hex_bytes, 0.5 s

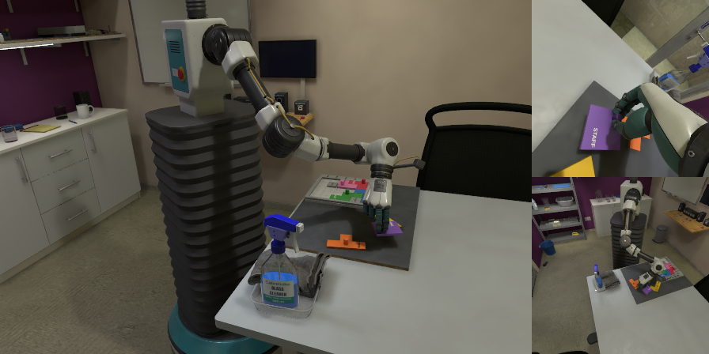R 311 585 991, 0 100 0, -35 0 -94, 7, tips 15 34 124, 24 56 125, 7 56 125, -10 41 57, -22 42 52. Base. Camera 664, -2 38 92, 100 5 0

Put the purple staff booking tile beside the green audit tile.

69560779A80380837EFFF80081A7F38008008007F97ED7FA7FC80F7F9800800800800800800
